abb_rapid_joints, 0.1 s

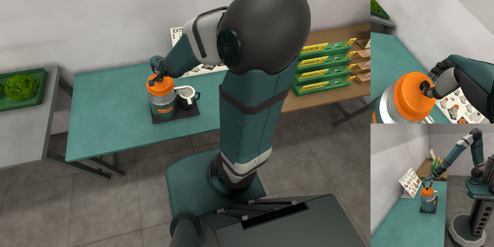R joints -15 11 130 -12 2, 548 149 298, 22 8 -97, 94 23 23, 34, tips 15 20 124, 21 70 126, 3 69 126. Torso joints 676. Base. Head -14 63. Camera 2 158 848, 44 -11 -89, -25 -97 0
MoveAbsJ [-15.1,10.7,130.5,-11.6,1.7], vmax, fine, tool0;
g_MoveTo 34.2;
Set_thumb [15.0,20.5,124.4];
Set_index [21.3,70.0,125.9];
Set_middle [3.5,69.3,125.7];
Set_torso [676.5];
Set_base [0.0,0.0,0.0];
Set_head [-14.2,62.9];

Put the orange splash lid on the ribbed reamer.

MoveAbsJ [-15.1,4.2,128.9,-0.7,1.5], vmax, fine, tool0;
g_MoveTo 75.0;
Set_thumb [14.9,1.5,124.3];
Set_index [21.2,92.5,124.8];
Set_middle [3.5,90.3,125.7];
